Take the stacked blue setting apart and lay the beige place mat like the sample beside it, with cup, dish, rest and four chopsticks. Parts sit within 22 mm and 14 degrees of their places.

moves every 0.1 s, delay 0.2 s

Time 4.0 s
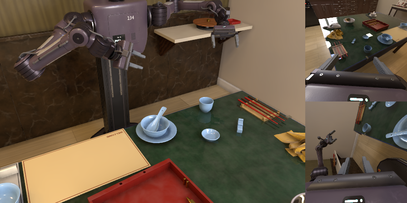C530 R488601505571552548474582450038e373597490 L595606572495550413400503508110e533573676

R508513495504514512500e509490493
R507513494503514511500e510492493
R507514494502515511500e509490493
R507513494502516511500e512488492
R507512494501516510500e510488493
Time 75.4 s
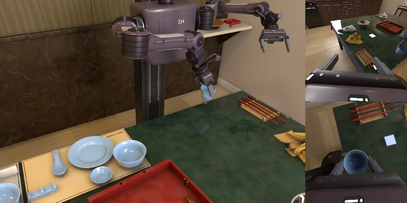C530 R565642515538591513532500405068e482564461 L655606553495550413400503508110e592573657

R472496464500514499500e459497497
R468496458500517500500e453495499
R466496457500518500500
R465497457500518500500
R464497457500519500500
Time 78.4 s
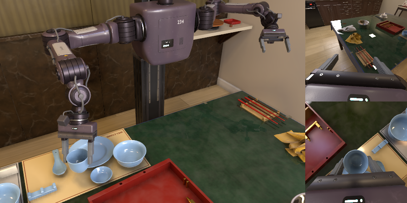C530 R436642398495591459401501514068e405572491 L655606553495550413400504508110e593573657

R497533499e504502493
R501526502499500500500e503503496
R502515502499500499514e502501497
R501506501
hold
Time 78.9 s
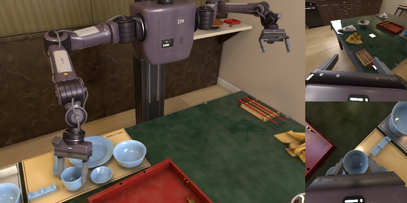C530 R432658396492591460402500520068e407573488 L655606553495550414400504508110e593573657

hold
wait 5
R500499501
R501499502
hold
hold
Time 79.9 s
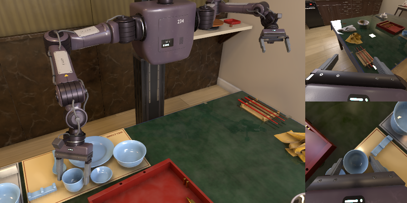C530 R432659396492591460402500520082e407573488 L655606553495550414400504508110e593573657

hold
R500493503
R501484507
R501473511
R501463512
R501457509
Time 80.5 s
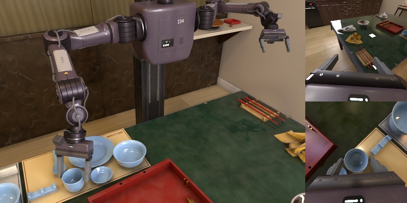C530 R432656397492591460402501520082e406573489 L655606553495550414400504508110e593573657

R501456506
R500466503
R500478502
R500490501
hold
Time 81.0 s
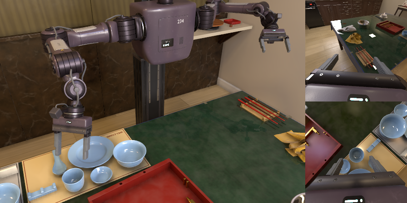C530 R433635401492591459402501520082e403572493 L655606553495550413400504508110e593573657

hold
hold
R500499501 B500501501
B501507511
B501519528
B502532545
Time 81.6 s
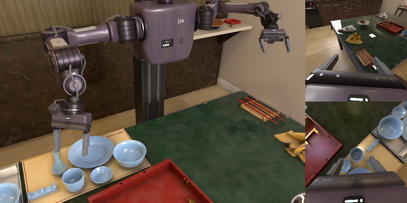C530 R433633401492591460402501520082e404571493 L655606553495550414400504508110e593573657

B502539554
B502539555
B502534547
B501523532
B500509514
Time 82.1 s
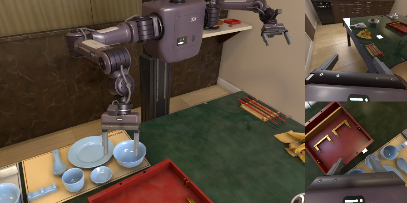C530 R479632399499591459400500503082e433571484 L672606586509550414400503491110e593572678

hold
hold
hold
hold
hold
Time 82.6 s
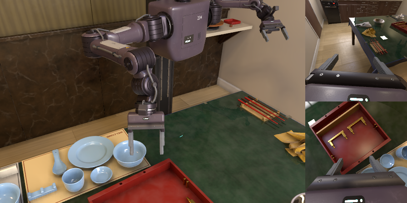C530 R492633399501591459400501498082e444571483 L675605597514550415401504486110e592573685

hold
hold
hold
hold
R506500505500499500460
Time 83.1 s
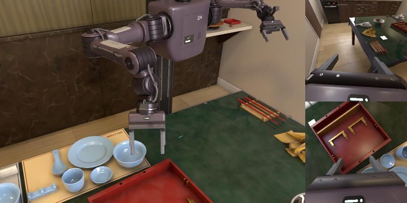C530 R494633400501591459400500497082e444571483 L676606598514550415401503486110e592573685

R513500512500498499460
R524501520500498498460
R533502527500497498500
R540503532501495497500
R542503534501495497460
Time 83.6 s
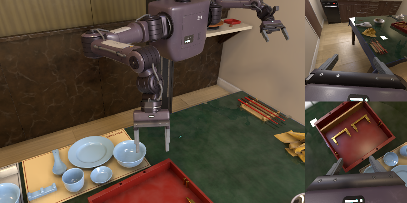C530 R499633405504591459400502495082e444571483 L676606597514550415401504486110e592573685

R542503534501495497460
R543503534501495497472
R543504534501495497500
R542504534501495497500
R542503534501495497500e522494486
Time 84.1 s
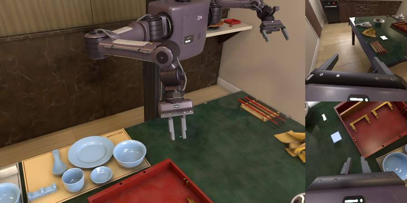C530 R523635422512591461401507486021e448571479 L676606598514550415401504485110e592573685

R542503534502495497500
R542503534502495497500
R541504534502495498500
R542503534501495497500
R542504534502496497500
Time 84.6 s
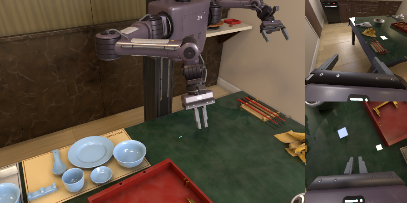C530 R547638441520591465403512478015e460569471 L676606598514550415401503485110e592572685

R542503535502496497500e542492487
R542503534502495498500e542486490
R541503534502495498500
R541503534502495498500
R541503534502495498500
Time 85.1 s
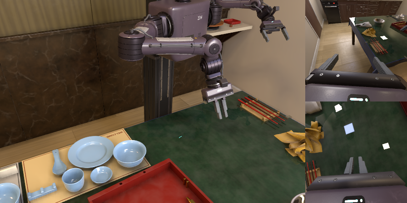C530 R571640460527591469406517470015e482566463 L676606598514550415401504485110e592573685

R541504534502495498500
R541503534502495497500e545500504
R541503534503495498500e544500507
R541503534503495498500e544502510
R540503534503495498500
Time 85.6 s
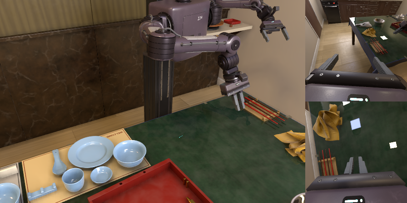C530 R594642479532591476410522462015e508565463 L676606598514550415401503485110e592573685

R540505534502495498500
R539509531502496498500
R533519523502497499500
R525528514502497499500
R514526505
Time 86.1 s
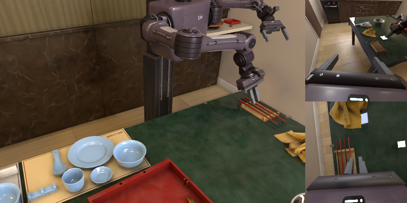C530 R618645497537591483414526455015e531568470 L676606598514550415401503485110e592572685

R505518499
R500509498
hold
hold
hold
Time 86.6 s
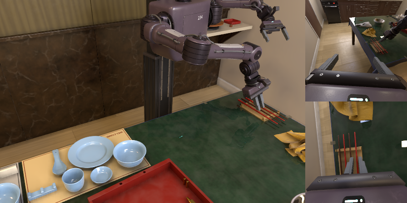C530 R626657501538592486416527453015e537575474 L676606598514550415401503486110e592572685

hold
R498500500
hold
R498499499
hold
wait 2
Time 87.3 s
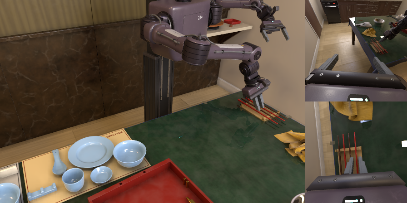C530 R625657500538591486416527454015e537575474 L676606598514550415401503486110e592572685

R500503500
R502506498
R503510497
R504513497
R504512498
R503508499
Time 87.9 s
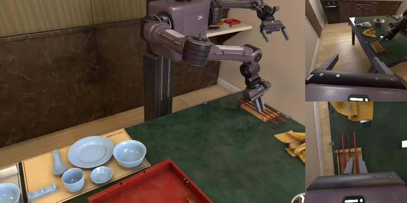C530 R627660500538592486416527454015e538576474 L676606598514550415401503485110e592572685

hold
hold
R499499500500500499485
R499499500
hold
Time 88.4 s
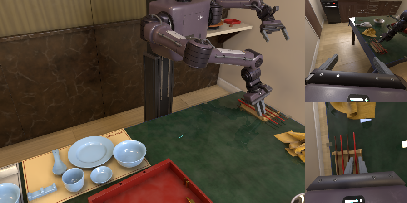C530 R628664499538592486416527454015e539578475 L676606598514550415401503486110e592572685

hold
hold
hold
hold
hold
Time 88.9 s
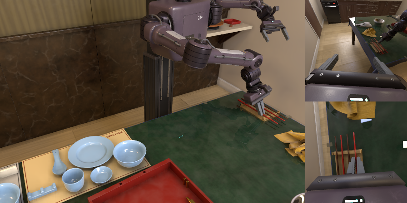C530 R628664499538591486416528454004e539578475 L676606598514550415401503486110e592572685

R499498500
R499492500
R499483500
R498470500
R498462501
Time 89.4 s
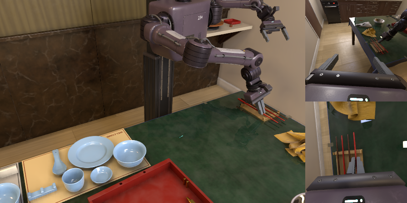C530 R628661499538591486416528453004e538578475 L676606598514550415401503486110e592572685

R499467501
R499478500
R499490500
R499496499
hold
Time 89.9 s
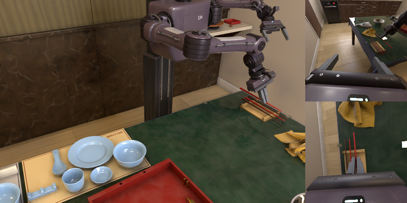C530 R628646499538591486416528453004e538571474 L676606598514550414401503486110e592572685

hold
R492500497499500500500
R483500493
R471499486498500501500
R460498480497500501500
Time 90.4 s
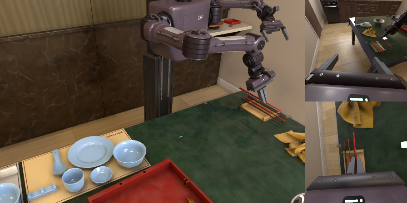C530 R626646498538591485416527453004e537570473 L676606598514550414401503486110e592572685

R454498477497500501500
R451499476497500501500
R451499476496500502500
R451499476496500502500
R451499476497500502500e454496493
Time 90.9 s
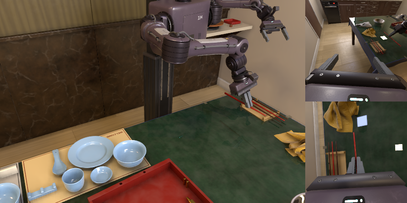C530 R603646486537591480416523452004e518570465 L676606598514550414401503486110e592572685

R451500475497501502500e451495497
R451500476497501502500
R450500476496500502500
R451499476496500502500
R451500476497501502500
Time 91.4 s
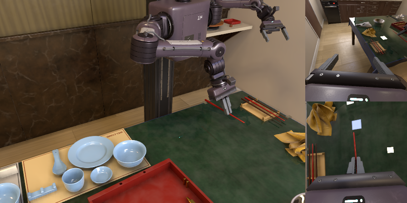C530 R577646473533591474415517451004e490568462 L676606598514550414401503486110e592573685

R450500476497501502500
R450500477497500503500
R450500477497500503500
R450500477497501503500
R450499477497501503500
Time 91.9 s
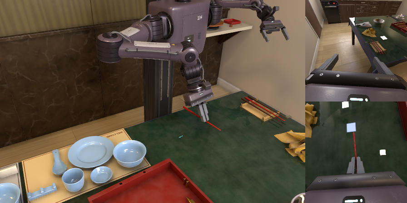C530 R549646460529590468414510450004e459571471 L676606598514550414401503486110e592573685

R450499477497500503500
R450500477497500503500
R450500477497501503500e470506538
R451499477497501503500e476507536
R451499478497501503500e482506534
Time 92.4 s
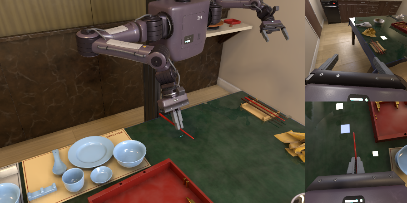C530 R522646447524590463413503451004e436573492 L676606598514550414401503486110e592573685

R450500478497501504500e486504530
R450499478497500504500e489502527
R450499478498500504500e491503523
R449499478498501504500
R450499478498501504500
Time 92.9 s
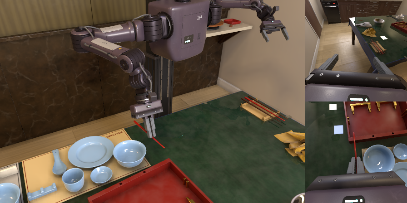C530 R494645435518589458413495452004e426576510 L676606598514550415401504486110e592573685

R450499479498501504500
R450499479498501504500e496500511
R450499479498500504500e498502507
R450500479498500504500e499499503
R450500479498501505500e500497499
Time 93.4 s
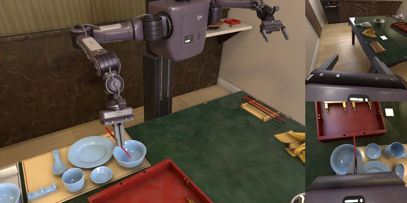C530 R466645422511588455413487453004e424576518 L676606598514550415401503486110e592572685

R450499479498501505500e501497496
R450499479499501505500e502496492
R450499479499501505500e503496490
R450499480499501505500e504496487
R450499480499501505500e505496483
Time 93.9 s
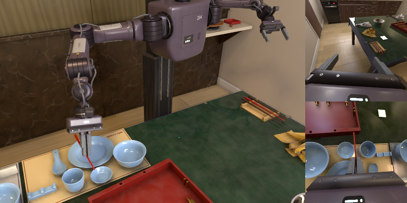C530 R438645411503588453414478454004e424574517 L675606598514550415401504486110e592573685

R450499480499501505500e506496480
R450498480499501505500e509498477
R451498481500501505500
R457500483500501504500
R464502486499501504500
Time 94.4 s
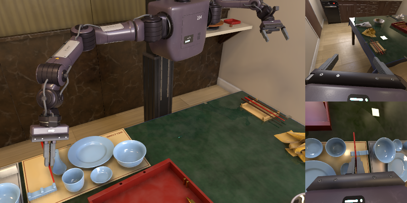C530 R410645399495587452416470455004e428572506 L675605597514550415401504486110e592573685

R477506492
R490509497
R497506500500500501500
hold
hold
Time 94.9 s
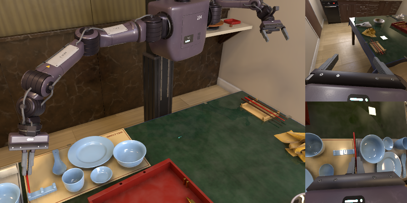C530 R397649394490587452417466456004e434572494 L675606597514550415401504486110e592572685

hold
hold
R501499502
R502499502
hold
hold
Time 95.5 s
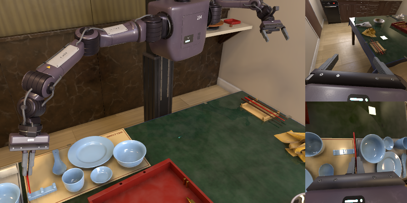C530 R397649394490587452417466456004e434572495 L675606597514550415401504486110e592572685

hold
R502507502
R503516503500501500500
R502524502
R502529501
R501525501
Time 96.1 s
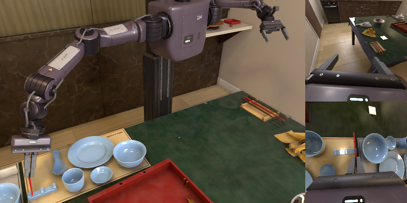C530 R398652394490587452417466457004e434573495 L675606597514550415401504486110e592572685

R500515502500500500510
R500506502500500500508
hold
hold
hold
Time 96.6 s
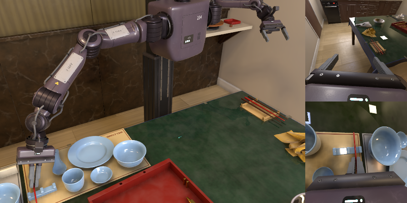C530 R398664394490587452416466457007e436574492 L675606597514550415401504486110e592572685

hold
hold
hold
R500492505
R501483508e489500515
R502470510
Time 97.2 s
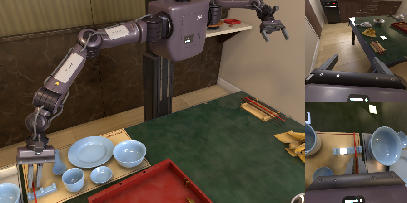C530 R398664395490587452417466457012e436574492 L675606597514550415401504486110e592572685

R505460510499500500503
R513462512500500499500
R524472513500499497500
R538486514500499496500
R548496517500499496500e490505523
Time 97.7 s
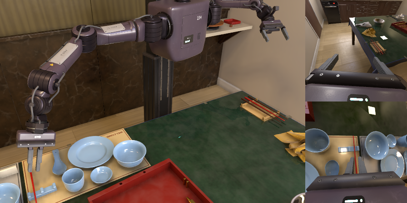C530 R401648400490587452416466457012e429571503 L675605597514550415401504486110e592573685

R553499518500499495500
R553500519501500495500
R553500520501500495500
R553500520501499494500e497504511
R553499520501499494500e497507510
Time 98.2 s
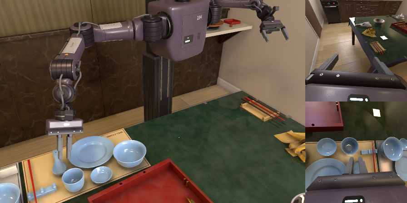C530 R427644408497587452414473456015e424572515 L675606598514550415401504485110e592572685

R552500520501499495500e499505505
R552500520501499495500e500504502
R552500521501499495500e501502499
R552499521502499496500e501502495
R551499522502499496500e503504492
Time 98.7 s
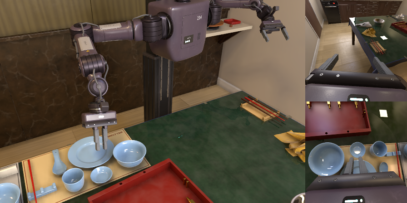C530 R456645419506588453413482454015e423575519 L675606598514550415401504485110e592573685

R551499521502499495500e502500490
R551501522502499495500e503500487
R551500523502499496500e506500482
R551499523502499496500e509500478
R551500523502499496500e509500475
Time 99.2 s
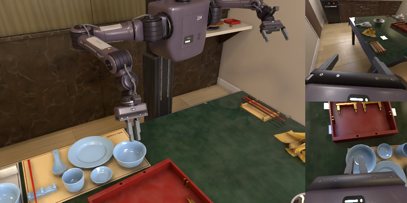C530 R485645431514589456412490453015e425575515 L676606598514550415401504485110e592573685

R550499522502500496500e514498470
R549500523503500496500e517498467
R550500524503499496500
R550499524503499497500
R549499525503499497500
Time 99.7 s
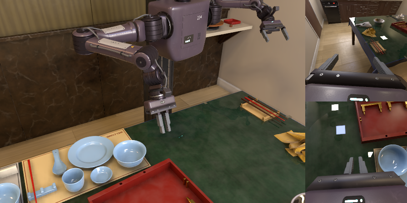C530 R513645443521589460412499452015e431575500 L676606598514550415401504485110e592572685

R549499525503500496500
R549500526503500497500
R549499526503500497500
R549499525503500497500
R548500526503499497500e554492473
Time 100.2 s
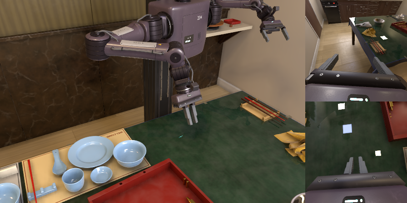C530 R541645457526590465413506451015e450572477 L676606598514550415401504485110e592572685

R548499526503499497500e556492478
R548498526503500497500
R548500527503500497500
R548500527503499498500e557498494
R548499528504499498500e558489499
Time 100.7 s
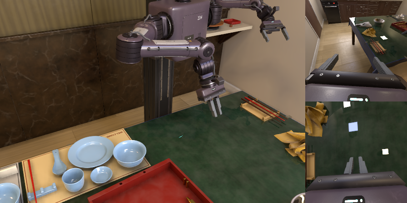C530 R569644471531590470414514451015e481569463 L676606598514550415401503485110e592573685

R547498528504500498500e555489504
R546499527503500498500e552495508
R546500528503499498500e548499511
R547498528503499498500
R546499529504500498500
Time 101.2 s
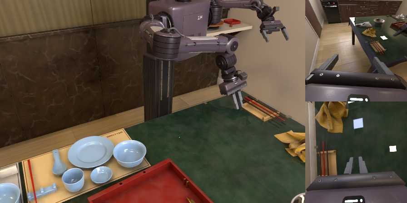C530 R596645486534591476414519452015e512566464 L676606598514550415401503485110e592573685

R545500529504500498500
R545501528503499498500
R544504527503499498500
R537516520503500499500
R528527512502500499500
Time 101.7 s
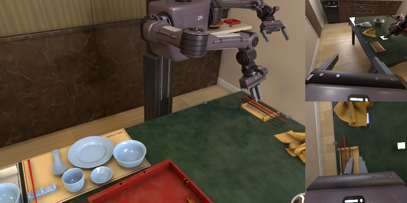C530 R623645501537591482415525453015e537567474 L676606598514550415401503485110e592573685

R516526504
R506518499
R500509498
hold
hold
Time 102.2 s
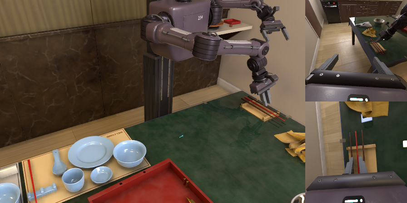C530 R636656507537592485416527453015e548574482 L676606598514550415401503485110e592573685

hold
hold
hold
R498500499
R497500498
hold
